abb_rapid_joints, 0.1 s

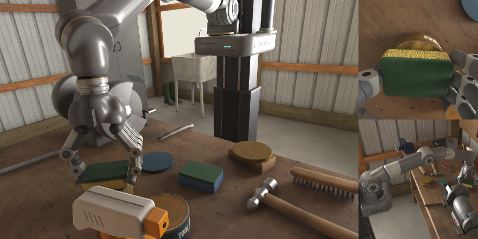R joints -7 74 11 43 -26 68 -143, 817 170 952, 8 9 -99, -74 67 0, 90, tips 0 -60 176, 30 52 178, 0 53 179, -30 51 178. Torso joints 912. Camera 1025 580 1235, -69 -62 -37, -65 76 -6
MoveAbsJ [-7.1,73.9,10.9,43.4,-25.8,68.0,-143.3], vmax, fine, tool0;
g_MoveTo 89.6;
Set_thumb [0.0,-60.1,176.1];
Set_index [30.3,52.1,178.4];
Set_middle [0.0,52.8,178.7];
Set_ring [-30.3,51.5,178.4];
Set_torso [912.4];

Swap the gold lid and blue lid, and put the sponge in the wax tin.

MoveAbsJ [-7.2,73.9,10.9,43.3,-25.9,68.2,-143.3], vmax, fine, tool0;
g_MoveTo 107.6;
Set_thumb [0.0,-67.1,176.1];
Set_index [30.3,63.7,178.3];
Set_middle [0.0,64.8,178.7];
Set_ring [-30.3,64.5,178.4];
